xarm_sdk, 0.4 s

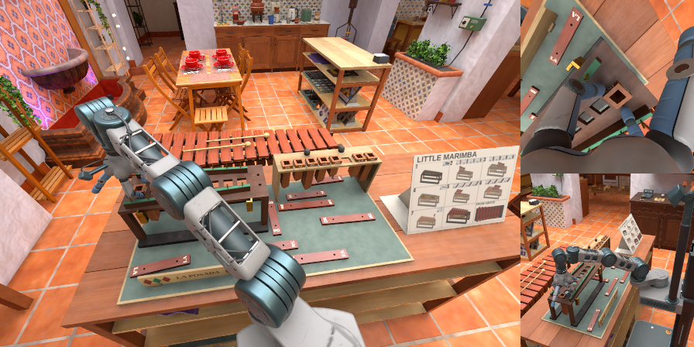R 540 466 218, 0 0 -100, 100 0 0, 49, tips 0 -18 157, 126 0 136, 0 50 158, -126 0 136. Base. Head -8 43. Camera 22 152 726, 73 -10 -68, -14 -99 0
arm.set_servo_cartesian([540.2, 466.2, 217.8, 179.8, -0.1, 90.1])
arm.set_gripper_position(259)
arm.move_thumb(0.0, -18.3, 157.4)
arm.move_index(126.1, 0.0, 135.7)
arm.move_middle(0.0, 49.6, 157.7)
arm.move_ring(-126.1, 0.0, 135.7)
base.move(0.0, 0.0, 0.0)
head.move(-7.9, 42.9)

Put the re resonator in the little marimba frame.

arm.set_gripper_position(225)
arm.move_thumb(0.0, -16.1, 157.4)
arm.move_index(126.2, 0.0, 135.7)
arm.move_middle(0.0, 45.6, 157.7)
arm.move_ring(-126.2, 0.0, 135.7)
base.move(0.1, 0.0, 0.0)
